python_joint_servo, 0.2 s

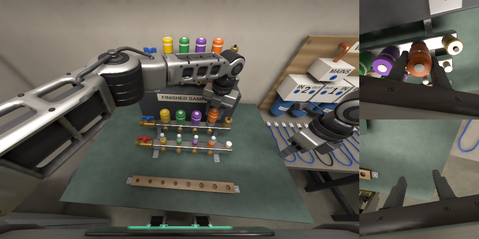R joints 56 94 -70 128 83 -78 14, 294 -373 951, 0 0 -100, 36 -93 0, 50. L joints 87 -17 -96 51 92 -84 39, 455 -141 963, 0 0 -100, -49 -87 0, 41. Torso joints 463. Base. Head 0 50. Camera 117 0 1331, 64 0 -77, 0 -100 0
right.servo_j([0.976, 1.637, -1.218, 2.237, 1.451, -1.354, 0.246])
right.gripper.move(0.050)
left.servo_j([1.526, -0.298, -1.683, 0.884, 1.601, -1.469, 0.676])
left.gripper.move(0.041)
torso.move(0.463)
base.move(0.000, 0.000, 0.000)
head.move(0.000, 0.874)

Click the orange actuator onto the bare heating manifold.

right.servo_j([0.974, 1.636, -1.220, 2.236, 1.448, -1.351, 0.247])
left.servo_j([1.527, -0.296, -1.699, 0.888, 1.612, -1.458, 0.677])
left.gripper.move(0.001)
torso.move(0.464)
head.move(-0.001, 0.871)
